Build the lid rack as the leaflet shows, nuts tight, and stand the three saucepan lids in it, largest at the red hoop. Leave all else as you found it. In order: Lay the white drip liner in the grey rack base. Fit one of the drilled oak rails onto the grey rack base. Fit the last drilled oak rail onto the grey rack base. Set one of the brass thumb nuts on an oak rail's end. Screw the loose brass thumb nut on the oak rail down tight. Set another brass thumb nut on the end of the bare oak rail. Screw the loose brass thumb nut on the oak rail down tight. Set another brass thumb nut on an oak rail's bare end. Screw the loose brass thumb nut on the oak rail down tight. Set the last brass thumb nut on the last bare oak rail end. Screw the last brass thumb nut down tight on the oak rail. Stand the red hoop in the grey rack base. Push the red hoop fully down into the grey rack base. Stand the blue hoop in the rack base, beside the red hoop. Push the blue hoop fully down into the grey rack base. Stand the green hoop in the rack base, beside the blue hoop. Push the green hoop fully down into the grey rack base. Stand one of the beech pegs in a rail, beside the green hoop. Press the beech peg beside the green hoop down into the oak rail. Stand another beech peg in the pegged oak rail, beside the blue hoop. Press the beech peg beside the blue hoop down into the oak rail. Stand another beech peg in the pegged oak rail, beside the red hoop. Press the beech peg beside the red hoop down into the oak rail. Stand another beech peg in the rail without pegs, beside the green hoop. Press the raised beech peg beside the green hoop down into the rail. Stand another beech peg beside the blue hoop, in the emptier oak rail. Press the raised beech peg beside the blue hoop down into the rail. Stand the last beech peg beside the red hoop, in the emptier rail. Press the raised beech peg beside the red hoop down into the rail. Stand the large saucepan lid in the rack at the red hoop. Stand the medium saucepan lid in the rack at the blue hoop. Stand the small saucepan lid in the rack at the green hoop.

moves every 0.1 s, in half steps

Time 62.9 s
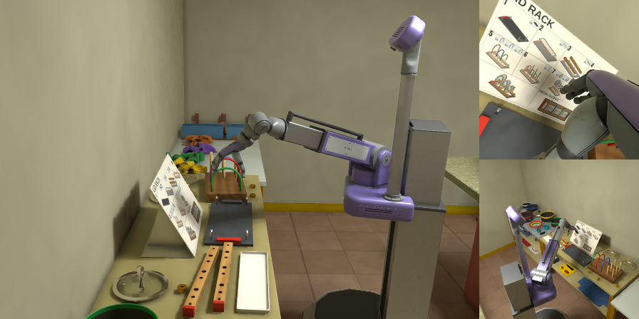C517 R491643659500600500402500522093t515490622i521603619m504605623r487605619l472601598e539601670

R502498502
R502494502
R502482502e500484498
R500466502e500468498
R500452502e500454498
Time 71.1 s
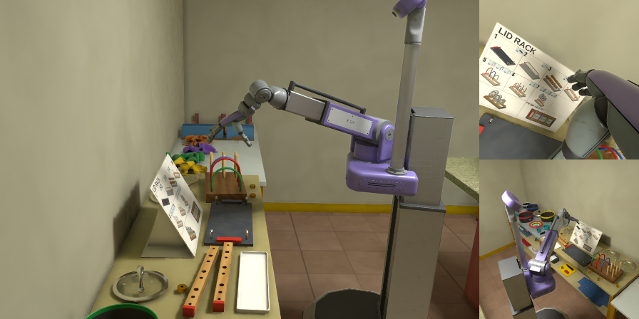C517 R491615659500600500402500522093t515469612i521625606m504623612r487622610l470611592e539572670

Rt500496495i500503495m500506494r500504495
Rt501498497r500504496
R502498499t501500499i500495504m500499501r500498502l501499502
R505512484t501504502i500492507m500495505r500493506l502495506
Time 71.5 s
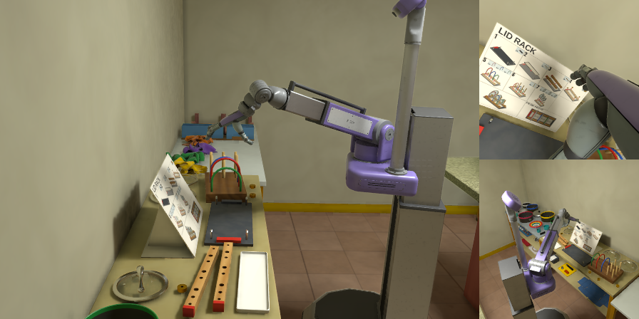C517 R491615659500600500402500522093t515463605i521630600m504632603r487631601l468623578e539572669

R513532462500498500500t500508505i500489510m500491508r500489509l503493509
R521556434500496500500t500508508i500489509m500489509r500489509l503491510
R527574414500494500500t500511508i500489508m500489508r500489508l502492508
R531584402500492500500t500512507i500491506m500489508r500491506l501491508
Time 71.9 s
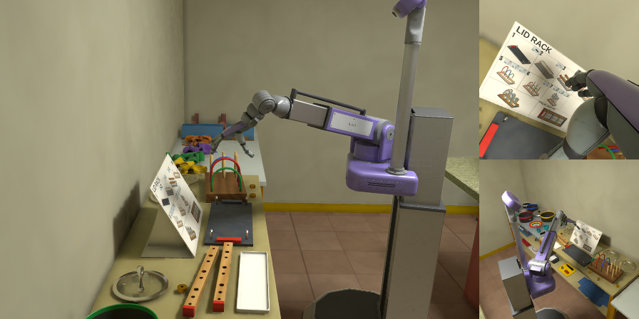C517 R494625647500600501402500520093t515472613i521616612m504620613r487617613l471614589e542581660

R532588397498492501500t500511506i500494504m500490507l500496504
R530586398498494501500t500508504i500495503m500496503r500496502l500496503
R530584398498494501500t500505502m500496502l500497503
R532586397498492501500t500500501i500497501m500499500
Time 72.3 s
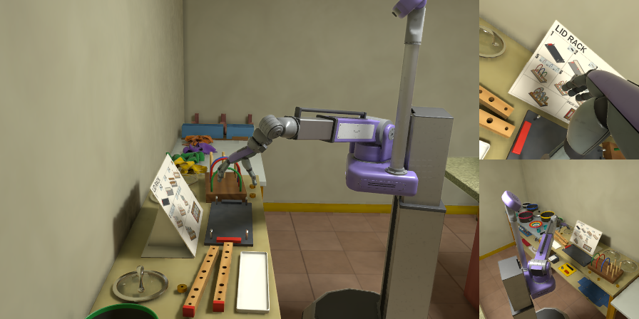C517 R500643626500600500401500515093t515485619i521609616m504612619r487611616l471608594e546596643

R532586397498492501500t500509502i500491503m500493502
R530586398500494500500t500497498i500499500m500499501
R530588398499494498500t500500499i500502500
R530586398498492501500
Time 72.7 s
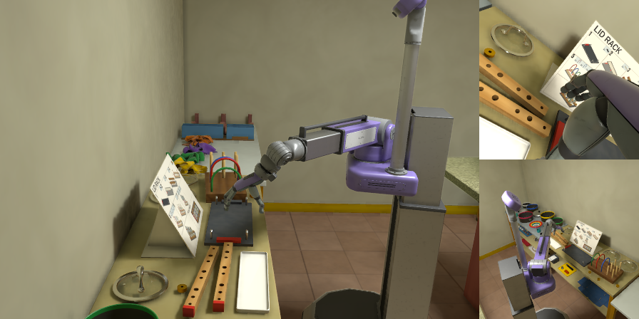C517 R506660606500600501401500511093t515485619i521606617m504609621r487610616l471606596e551611625

R530586398498492501500
R531584400498494501500
R529584400499494498500
R524570419498494501500
